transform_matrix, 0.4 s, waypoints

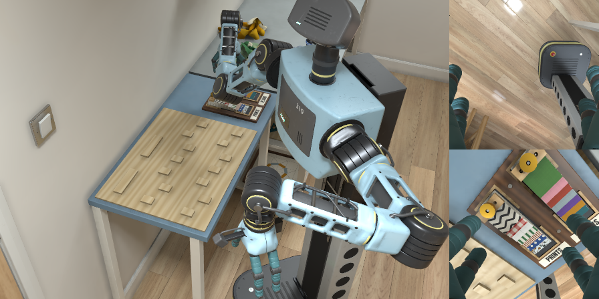R 47 -669 157, 1 -2 -100, -100 -4 -1, 79, tips 18 -48 131, 19 47 131, -19 48 131, -19 -48 131. L 384 369 397, 0 0 -100, 0 -100 0, 112, tips 19 66 131, 19 -66 131, -19 -66 131, -19 66 131. Base. Camera 676 936 1288, -27 -69 -67, -94 35 2
right matrix: 0.038 -0.999 0.007 0.047 -0.999 -0.038 -0.024 -0.669 0.025 -0.006 -1.000 0.157; gripper: 0.079; thumb: 0.018 -0.048 0.131; index: 0.019 0.047 0.131; middle: -0.019 0.048 0.131; ring: -0.019 -0.048 0.131
left matrix: 1.000 0.000 -0.001 0.384 0.000 -1.000 0.001 0.369 -0.001 -0.001 -1.000 0.397; gripper: 0.112; thumb: 0.019 0.066 0.131; index: 0.019 -0.066 0.131; middle: -0.019 -0.066 0.131; ring: -0.019 0.066 0.131
base: 0.000 0.000 0.000

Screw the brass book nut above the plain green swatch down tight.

right matrix: 0.073 -0.997 -0.002 0.055 -0.997 -0.073 -0.003 -0.545 0.002 0.002 -1.000 0.173; index: 0.019 0.048 0.131
left matrix: 1.000 0.000 -0.001 0.384 0.000 -1.000 -0.001 0.370 -0.001 0.001 -1.000 0.397
